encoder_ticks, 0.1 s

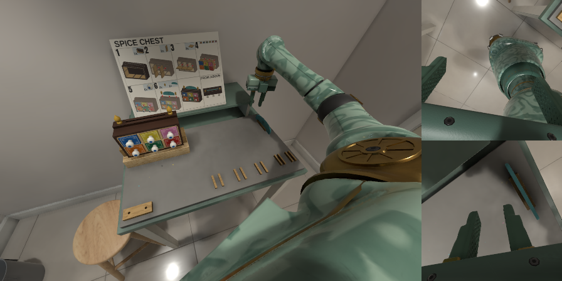R joints 52 66 -22 81 121 -138 -86, 472 -545 936, 0 0 -100, -65 -76 0, 30. L joints 142 71 -100 139 164 -123 112, 307 274 1086, 0 0 -100, 0 -100 0, 110. Torso joints 272. Base. Head -37 49. Camera 156 -47 1305, 53 -40 -75, -61 -80 0
2638,2799,1797,2973,3426,473,1067,30,3669,2860,905,3625,3917,644,3319,110,272,0,0,2048,1624,2600

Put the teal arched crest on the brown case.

2577,2773,1886,2907,3335,496,804,30,3669,2860,904,3625,3917,644,3320,110,272,0,0,2048,1626,2600
